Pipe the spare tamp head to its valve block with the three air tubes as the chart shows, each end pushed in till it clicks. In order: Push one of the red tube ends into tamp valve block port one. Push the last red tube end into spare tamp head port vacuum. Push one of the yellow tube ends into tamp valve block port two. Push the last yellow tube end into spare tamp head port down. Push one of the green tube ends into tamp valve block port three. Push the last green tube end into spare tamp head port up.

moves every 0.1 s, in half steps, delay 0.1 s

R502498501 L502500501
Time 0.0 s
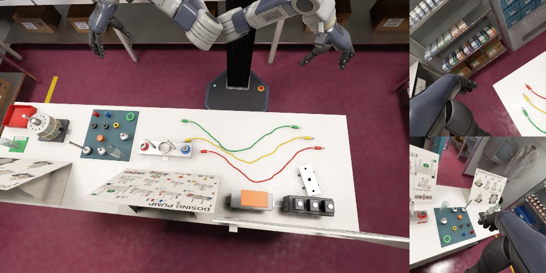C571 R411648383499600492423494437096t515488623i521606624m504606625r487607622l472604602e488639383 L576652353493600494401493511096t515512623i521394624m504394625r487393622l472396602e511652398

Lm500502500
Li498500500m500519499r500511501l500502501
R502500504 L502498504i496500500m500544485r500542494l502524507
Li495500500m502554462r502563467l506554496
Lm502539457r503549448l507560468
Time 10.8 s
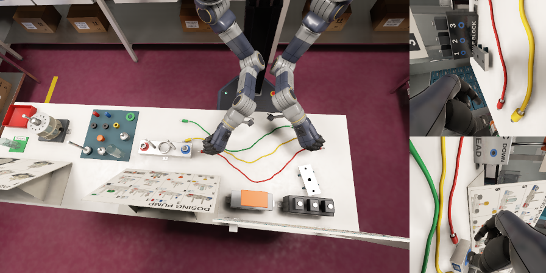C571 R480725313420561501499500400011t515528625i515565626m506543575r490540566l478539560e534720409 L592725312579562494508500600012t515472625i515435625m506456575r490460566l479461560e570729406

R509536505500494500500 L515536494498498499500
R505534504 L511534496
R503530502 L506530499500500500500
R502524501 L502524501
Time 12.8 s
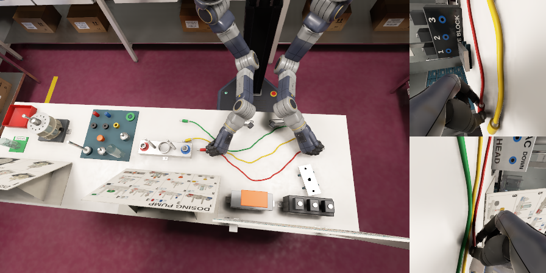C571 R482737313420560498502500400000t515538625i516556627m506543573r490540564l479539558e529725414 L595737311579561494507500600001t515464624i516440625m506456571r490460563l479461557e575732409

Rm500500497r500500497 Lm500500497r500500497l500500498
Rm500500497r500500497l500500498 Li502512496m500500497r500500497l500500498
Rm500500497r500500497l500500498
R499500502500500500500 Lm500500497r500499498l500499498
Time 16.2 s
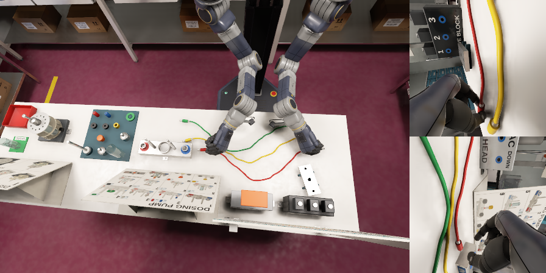C571 R481728314421561499501501400012t515527624i515566625m506543574r490540566l478539559e532723411 L595737311579561494507500600002t515464624i516440625m507455563r490457556l478459551e575732409

R488530503e494508508
R495526503
R499522502
R500516500
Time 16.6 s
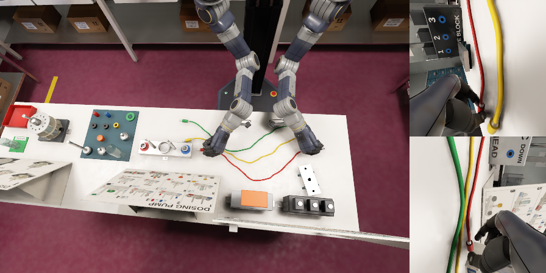C571 R478735313421561499501501400012t515527624i515566625m506543574r490540566l478539559e530725412 L595737311579561494507500600002t515464624i516440625m507455563r490457556l478459551e575732409

R499508502
R500502503
Rt501503500i501498500
Rt501507499i501493499m500500498r500500498l501500498
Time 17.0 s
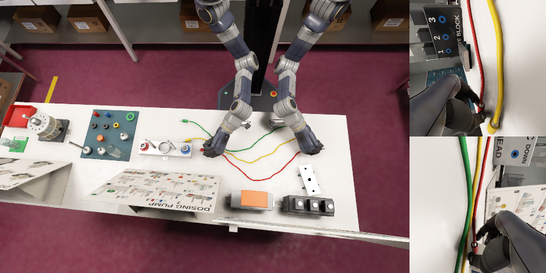C571 R478737313420561499501500400012t514528624i515566625m506543574r490540566l478539559e529725413 L595737311579561494507500600002t515464624i516440625m507455563r490457556l478459551e575732409

Rt502512497i502489497m500500497r500500497
Rt501510497i501489497m500500497r500500497l501500497
Rt501507498i501492498m500500497r500500497
Rm500500497r500500497l500500498
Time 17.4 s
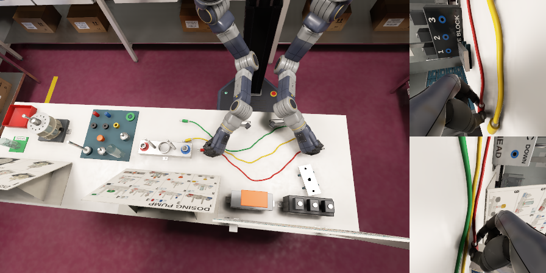C571 R479737313420561499501500400002t515535623i516561624m507543571r490540563l479539557e529726413 L595737311579561494507500600002t515464624i516440625m507455563r490457556l478459551e575732409

R499502502500502500500m500500497r500500497l500500498
Rt501507498i501492498m500500497r500500497l500500498
Rm500500497l500501498
R500498503t501510497i501490497m500500497r500501498l500501498 L502498501t501486496i502515495
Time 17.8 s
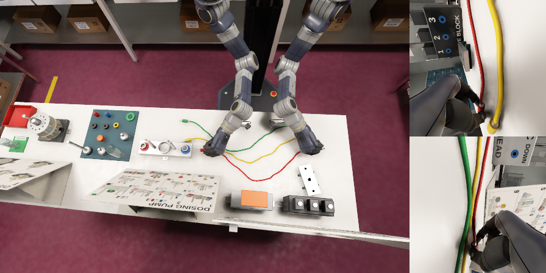C571 R479737313420560499501500400001t515535623i516560624m507544567r490540559l479539554e529725413 L595737311579561494507500600002t515464624i516440625m507455563r490457556l478459551e575732409

R499478504t502515495i503486495m500500497l500501498 L502478501t502482493i503519492
R499454502500498500500t501512496i502488496m500501498r499501498 L500454500500502500500t502484495i503517494
R505438497500488500500t501507498i501493498m500501498l500501499 L498442496500512500500t501490497i502511496
R509436495500478500500t501505499i500495498r500501499l500501499 L498442493500522500500t501492498i502509497
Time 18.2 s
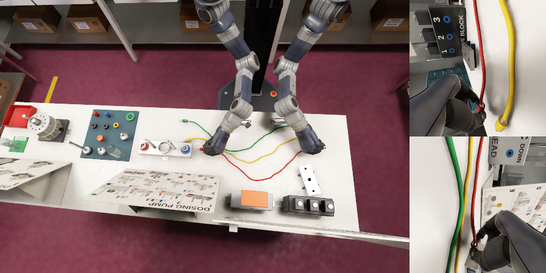C571 R478732313420561499501500400001t515536623i516559624m507544564r490541557l478541552e530724412 L595732310579561494508500600001t515464624i516441625m507455563r490457556l478459551e573731408

R513448493500472500500r500502499 L499456492500530500500
R515462491500470500500e504494495 L499474489500534500500t501491497i501509497
R514470488500468500500t501507498i501493498e501496496 L497484488500536500500t501488496i501511496
R514474488498466499500e495500493 L498484486499536502500t502486496i502513496
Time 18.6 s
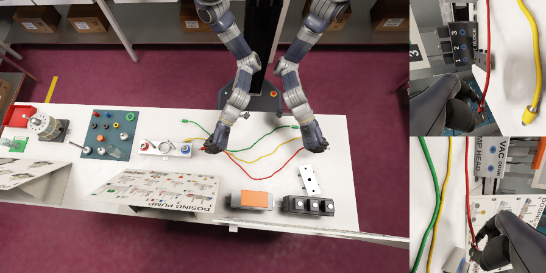C571 R481721311422561484521501402002t515535623i516560624m507545563r490543556l478542551e531723410 L595723307576561478529499596002t515465624i516440625m507455563r490457556l478459551e574731407

R513476490498466499500 L498484486499536502500t502485495i503515495
R513476490500468500500t501508497i502491497 L500486487500536500500t502483494i503517494
R513476490500468500500t501511497i502489497 L499488489500536500500t502482493i503520492
R516478490500466500500t501512496i502487496 L499488489500536500500t502481493
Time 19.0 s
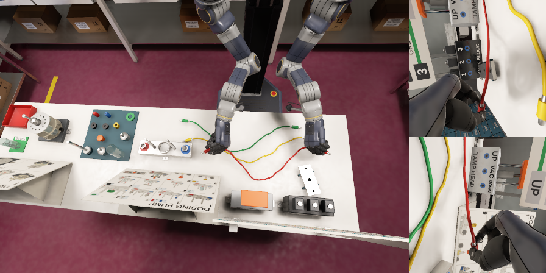C571 R485716307429561465545500411001t515536623i516560624m507545562r490543556l478542551e530723408 L594720303567562458554499584001t515463624i517440626m507455563r490457556l478459551e577732406

R520482488500466500500t501514496i502485495 L499490489500536500500
R521486486500468500500t502516494i503483493 L499492489499536502500t503481493
R524490486498468499500 L499494492499536502500
R528494484498466499500t502517494i503483493e493494479 L499496492500536500500
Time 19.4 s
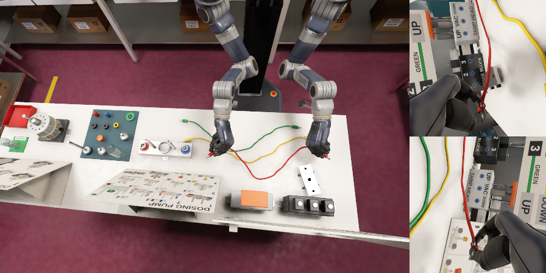C571 R489712303440561448566501425001t515536623i516559625m507545562r490543556l478542551e527723404 L593718300553562442575500567001t515463624i517440626m507455563r490457556l478459551e580732404

R528498484500466500500 L499498492500536500500
R529498482500468500500 L498498493500536500500t503483494i501519493
R529500482500468500500 L499500494500536500500t504481493i502520492e503488470
R529500482501466498500t503511496i500488496 L499498492499536502500
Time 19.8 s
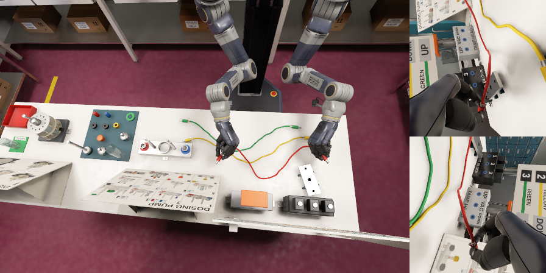C571 R497711299455560434582501443000t515536623i518559625m507545562r490543556l478542551e525722400 L592718297535562429590499544001t515463624i516440626m507455563r490457556l478459551e583731399

R530500481500466497500t503513496i500486495 L499500489500536500500
R536504477498468499500t504515495i501484494 L498502483500536500500t502483494i501519493
R548512474500468500500t503513496i502486495 L495504473502536501500t503481493i501521491
R559522470500468500500t502508498i501493498e500486480 L492506461502536501500
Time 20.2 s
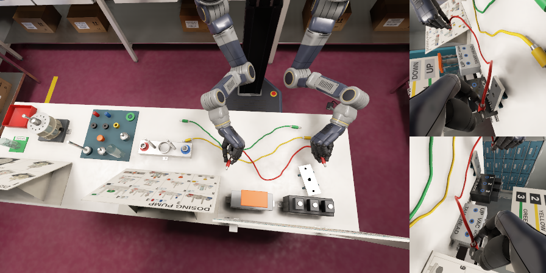C571 R505712294473561425594500466001t515536624i516559625m507545562r490543556l478542551e522719394 L591718294514561422598500518001t515463624i517440626m507455563r490457556l478459551e584728390

R564532467500474500500e506488487 L490510449500530500500i504520492
R567538466500480500500t502510497i501491497e505490491 L489514440500522500500
R556536465498484499500t502508497i501492497e501490488 L489516443500516500500
R538532464498490499500t502510497i501490497 L490516449499510502500
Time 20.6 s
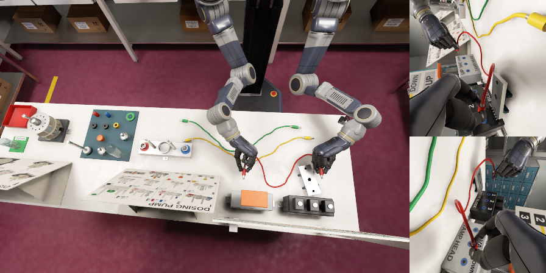C571 R519719286488561422599501485001t515535624i516559625m507545562r490543556l478542551e523717391 L589720282496562422600500495001t515463624i517441626m507455563r490457556l478459551e587721378

R518524468t502512496i501489496 L492516458
R503514474500498500500t503515495i502487495 L495512471498502499500
R496506486t503512496i502489496 L497506488t503484494i500517493
Rt502507498i501494499 L497500498t503490497i499511496
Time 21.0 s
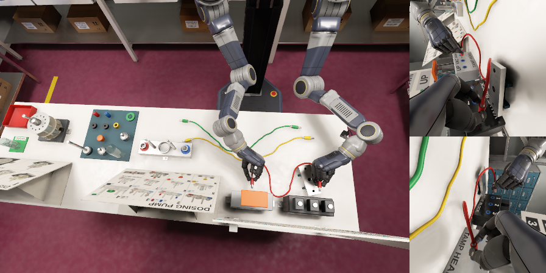C571 R525724278492561421600500490001t515535624i516559625m507545562r490543556l478542551e522714388 L587724272492562422599500490001t515463624i518441626m507455563r490457556l478459551e589716372

Lt503492498i500509497
Ri501494498 Lt502491497
hold
hold
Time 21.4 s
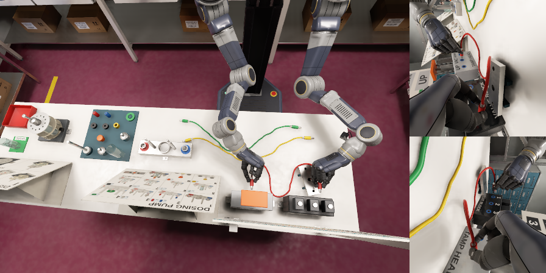C571 R525725278492561421600500491002t515535624i516559625m507545562r490543556l478542551e522714387 L587724272492561421599500490002t516465625i516441625m507455563r490457556l478459551e589716372

hold
hold
hold
hold
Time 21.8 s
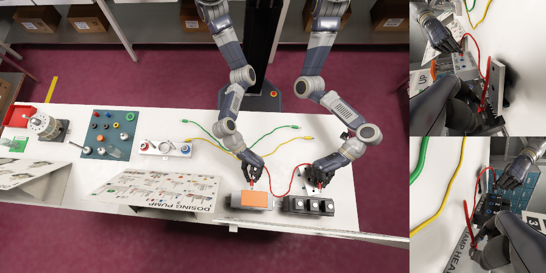C571 R525725278492561421600500491002t515535624i516559625m507545562r490543556l478542551e522714387 L587724272492561421599500490002t516465624i516441625m507455563r490457556l478459551e589716372

R498498499 L497498498
L495498493
R497498498 L496498492
R497498498 L497500490
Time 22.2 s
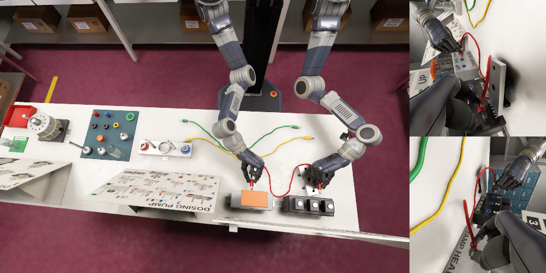C571 R524725277492561421600500490002t515535624i516559625m507545562r490543556l478542551e522714387 L587724271492561421599500490002t516465624i516441625m507455563r490457556l478459551e589715371

R497498498 L497498490
R497498498 L496498492
R498498496 L496498492
R498498493 L499498492
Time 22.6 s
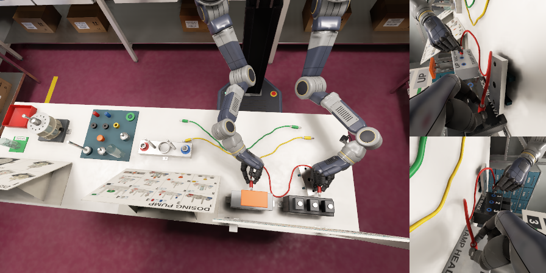C571 R524725276492561421600500490002t515535624i516559625m507545562r490543556l478542551e521713386 L586724268492561421599500490002t516465624i516441625m507455563r490457556l478459551e590714370

R498498493 L499498492t500490497
R498498493 L498498493
hold
hold
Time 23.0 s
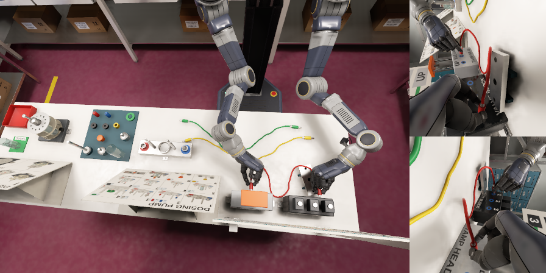C571 R524725274492561421600500491002t516535624i516559625m507545562r490543556l478542551e521712385 L586725266492561421599500490002t516465624i516441625m507455563r490457556l478459551e590712368

Lt500488496i502511496
Lt500490497i501509497
hold
hold
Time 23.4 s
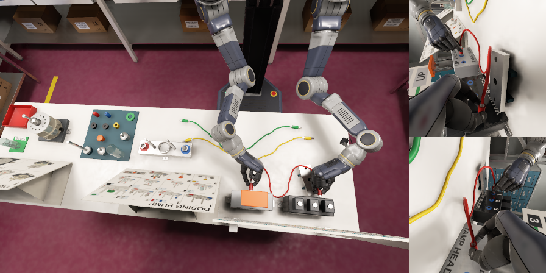C571 R524724274492561421600500490002t516535624i516559625m507545562r490543556l478542551e521712385 L586724266492561421599500490002t516465624i516441625m507455563r490457556l478459551e590712368

Lt500488496i502511496
Lt500489497i501510497
Lt500487496i502512496
Lt501489497i502510497
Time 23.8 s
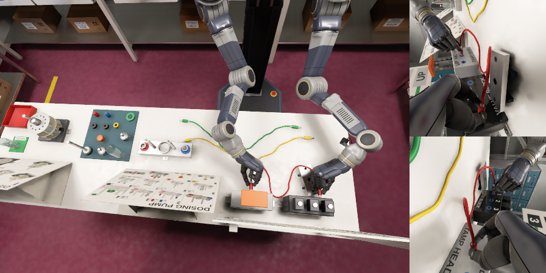C571 R524724274492561421600500490002t516535624i516559625m507545562r490543556l478542551e521712385 L586724266492561421599500490002t516465624i516441625m507455563r490457556l478459551e590712368

Lt501487496i502511496
Lt501485495i502513495
Lt501483494i502515494
Lt501481493i503517493
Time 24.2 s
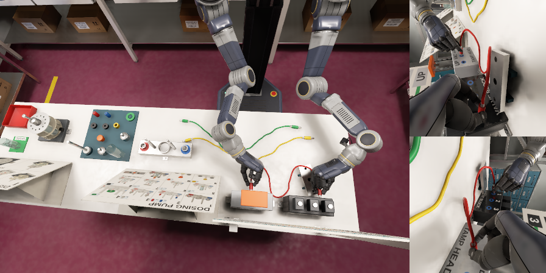C571 R524724274492561421600500490002t516535624i516559625m507545562r490543556l478542551e521712385 L586724266492561421599500490002t516465625i516441625m507455563r490457556l478459551e590712368

Lt501479492i503518493
hold
hold
Lt501480493
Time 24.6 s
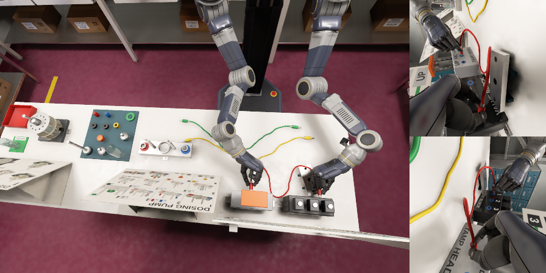C571 R524724274492561421600500490002t516535624i516559625m507545562r490543556l478542551e521712385 L586724266492561421599500490001t515464624i516441625m507455563r490457556l478459551e590712368

hold
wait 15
R497498498t500508498 L499498494
R496498492t500512496i501489497m500500501 L500496490t503470486i506527487
R494498488t501517493i502484494 L501496486t504464482i507533482
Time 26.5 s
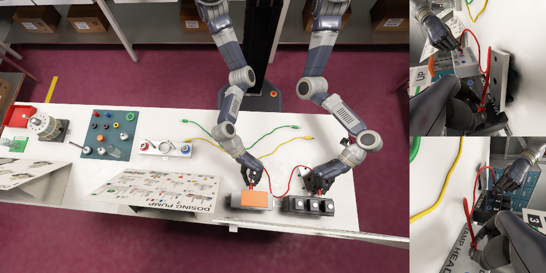C571 R524724274492561421600500491002t516535624i516559625m507545562r490543556l478542551e521712384 L586724266492561421599500490001t515464625i516441625m507455563r490457556l478459551e590712368

R493500487t502521491i503481492 L502498484t504464481i507534481
R492502484t502524490i504477490 L501500483
R492500484t503527488i505474488 L502500481
R491500483t503530485i505471485m500501500 L503500477
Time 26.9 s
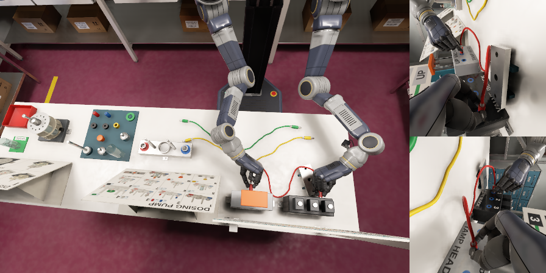C571 R523724272493561421600500491000t516536623i517558625m507545563r490543556l478542551e520711382 L586724264491562422599500489000t516463624i516441625m507455563r490457556l478459551e591710366

R490502480t503533483i504468482 L504502475
R489502476 L505502474
R487502477i506468482 L504502475
L504502475
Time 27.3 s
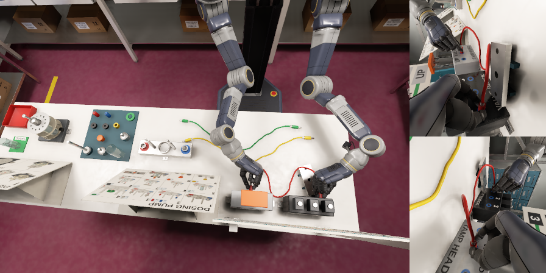C571 R523724271493561421600500491000t516537623i517559625m507545563r490543556l478542551e519709381 L586724262491562422599500488000t517462624i516441625m507455563r490457556l478459551e593708364

hold
hold
R492502491 L503502490
R496502499t502524489i504475488 L502502501t502473488i504528487
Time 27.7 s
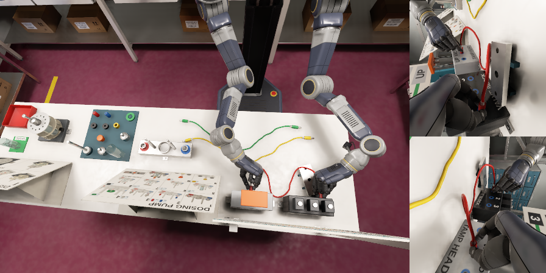C571 R523724271493561421600500492000t516538623i516559625m507545563r490543556l478542551e519709380 L587724262491562422599500488000t517462624i517440625m507455563r490457556l478459551e593707364

R494502501t501509497i502491497 L500502503t501490497i501510497
Rt500499500i499501500 L500502500500498500500t501500500i500499500
Rt500498500i499501500 Lt501501500i500498500
Rt500497500i499502500 Lt501502500i500497500
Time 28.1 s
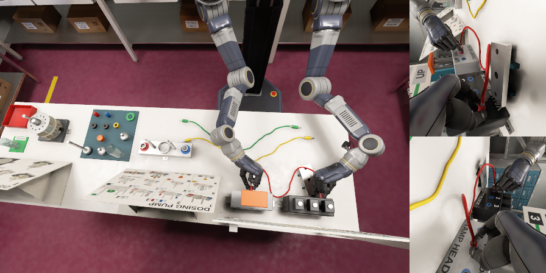C571 R523724271493561421600500491001t516537623i517561625m507545563r490543556l478542551e519710382 L586724262492561422599500489002t516463624i516439626m507455563r490457556l478459551e592709365

Rt500496500i500502500 Lt501504500i500497500
Ri500502499 Lt499508500i499494500m500501505r500502504l500500503
Lt498508500i498494500m500502507r500501504l500501503
R500498503 L500498503t498505500i498494500m500502508r500502507l501502506
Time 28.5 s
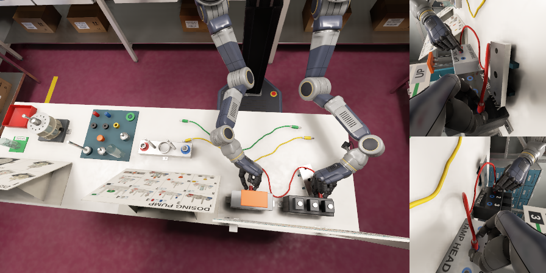C571 R522725270492561421600500490007t516533623i516564625m507545563r490543556l478542551e519710382 L587725262492562422599500490007t517468624i516436625m507455564r490458557l478459552e592709366

Lt498503500i498495500m500502504
R499494504t500499500i500499500 L499494504t499501500m500500502r500501505l500500503
R499476517t500497501m500499505r500499502l500499501e510496503 L500476516t499497500i500501500m499499503l500500502e489498501
R498456532500502500500i499500501m500500506r500498506l501498505 L500456533500496500500t501489498i502510498m500499501r500499500l501500501
